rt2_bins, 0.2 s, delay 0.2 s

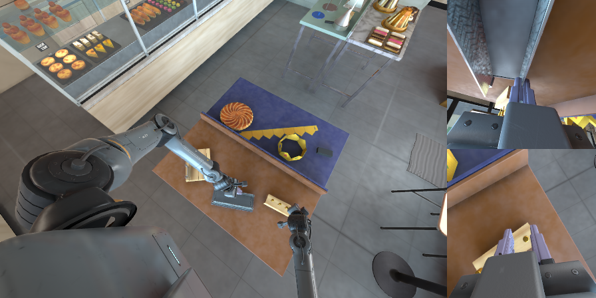R 528 -175 128, 53 -5 -85, -10 -99 0, 32. L 365 98 81, 30 -38 -87, 78 62 0, 2. Base. Camera 199 45 1021, 27 31 -91, 75 -66 0

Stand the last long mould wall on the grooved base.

0 128 128 128 128 128 128 169 128 128 128 128 128 128 215 128 128 128
